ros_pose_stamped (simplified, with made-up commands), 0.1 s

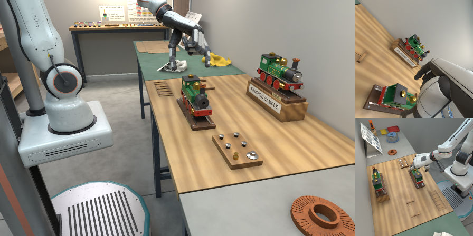R 506 -87 1026, -9 -37 -92, 87 -49 11, 70, tips 21 5 177, 22 131 178, 9 62 106, -14 57 94, -30 55 84. Base. Camera 89 -829 1260, 39 79 -48, 90 -44 1
pose: {position: {x: 0.5060, y: -0.0867, z: 1.0260}, orientation: {x: 0.852, y: 0.485, z: -0.134, w: 0.142}}
gripper: {position: 0.0704}
thumb: {thumb_x: 0.0214, thumb_y: 0.0049, thumb_z: 0.1767}
index: {index_x: 0.0216, index_y: 0.1313, index_z: 0.1780}
middle: {middle_x: 0.0087, middle_y: 0.0619, middle_z: 0.1058}
ring: {ring_x: -0.0140, ring_y: 0.0571, ring_z: 0.0936}
little: {little_x: -0.0301, little_y: 0.0553, little_z: 0.0845}
base: {forward: 0.0000, left: 0.0000, turn_left: 0.000}

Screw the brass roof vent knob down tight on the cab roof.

pose: {position: {x: 0.5066, y: -0.0863, z: 1.0244}, orientation: {x: 0.835, y: 0.495, z: -0.169, w: 0.170}}
gripper: {position: 0.0543}
thumb: {thumb_x: 0.0214, thumb_y: 0.0170, thumb_z: 0.1768}
index: {index_x: 0.0216, index_y: 0.1195, index_z: 0.1781}
middle: {middle_x: 0.0087, middle_y: 0.0619, middle_z: 0.1057}
ring: {ring_x: -0.0141, ring_y: 0.0576, ring_z: 0.0930}
little: {little_x: -0.0305, little_y: 0.0557, little_z: 0.0844}
base: {forward: 0.0001, left: 0.0001, turn_left: 0.000}
